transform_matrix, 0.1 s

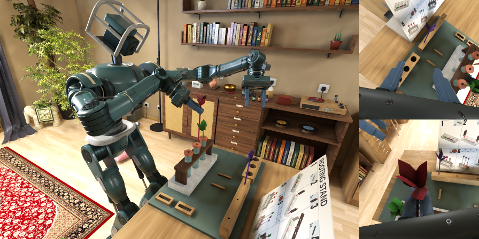R 485 -15 327, 75 30 -58, 38 -93 0, 5. L 660 149 340, 22 -50 -84, -91 -40 0, 54. Base. Camera 805 -710 616, -47 79 -40, 85 52 2
right matrix: 0.540 0.376 0.753 0.485 0.223 -0.927 0.303 -0.015 0.811 0.004 -0.585 0.327; gripper: 0.005
left matrix: 0.340 -0.915 0.219 0.660 -0.764 -0.404 -0.502 0.149 0.548 0.003 -0.836 0.340; gripper: 0.054
base: 0.000 0.000 0.000

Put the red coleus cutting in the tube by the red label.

right matrix: 0.541 0.377 0.751 0.476 0.223 -0.926 0.304 -0.005 0.811 0.003 -0.586 0.324; gripper: 0.006
